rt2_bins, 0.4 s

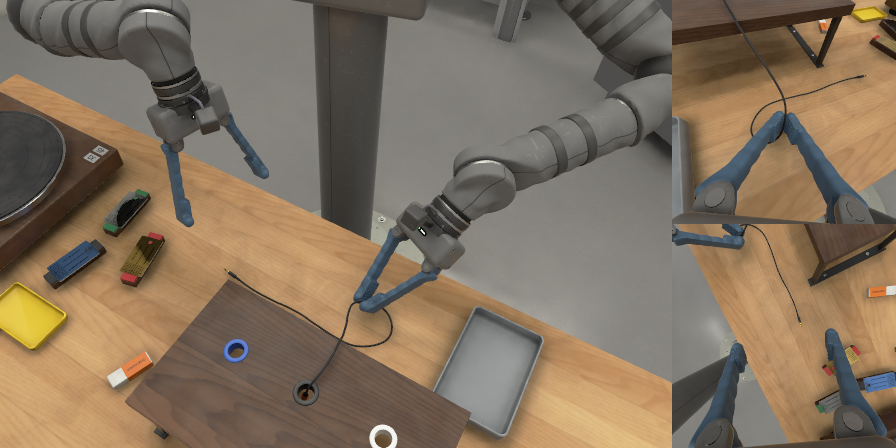R 491 -57 141, 15 27 -95, 87 -50 0, 124. L 549 188 37, 59 -49 -64, -68 -73 -6, 1. Camera 958 269 758, -59 -19 -79, -30 96 0

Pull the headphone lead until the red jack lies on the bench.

0 128 128 128 128 128 128 0 135 126 174 140 142 128 255
